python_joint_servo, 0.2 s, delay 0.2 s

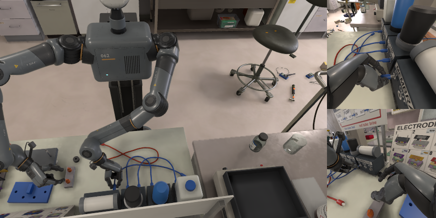R joints 83 75 -135 79 -148 -44 -74, 490 -324 953, -18 65 -74, 97 25 -1, 19, tips 26 20 124, 26 72 125, 6 40 65, -13 38 59. L joints 74 -1 -104 68 56 -91 -150, 546 -86 908, 59 -11 -80, 15 -96 25, 0, tips 23 -36 123, 25 -62 126, 6 -40 65, -13 -38 59. Torso joints 794. Base. Camera 918 36 1937, -61 14 -78, 15 99 6
right.servo_j([1.456, 1.315, -2.357, 1.386, -2.575, -0.765, -1.295])
right.gripper.move(0.019)
right.move_thumb(0.026, 0.020, 0.124)
right.move_index(0.026, 0.072, 0.125)
right.move_middle(0.006, 0.040, 0.065)
right.move_ring(-0.013, 0.038, 0.059)
left.servo_j([1.291, -0.015, -1.816, 1.186, 0.985, -1.581, -2.615])
left.gripper.move(0.000)
left.move_thumb(0.023, -0.036, 0.123)
left.move_index(0.025, -0.062, 0.126)
left.move_middle(0.006, -0.040, 0.065)
left.move_ring(-0.013, -0.038, 0.059)
torso.move(0.794)
base.move(0.000, 0.000, 0.000)

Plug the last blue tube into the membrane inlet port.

right.move_index(0.026, 0.071, 0.125)
left.servo_j([1.291, -0.015, -1.817, 1.181, 0.984, -1.578, -2.617])
left.move_thumb(0.025, -0.048, 0.120)
left.move_index(0.024, -0.053, 0.123)
left.move_ring(-0.013, -0.038, 0.060)
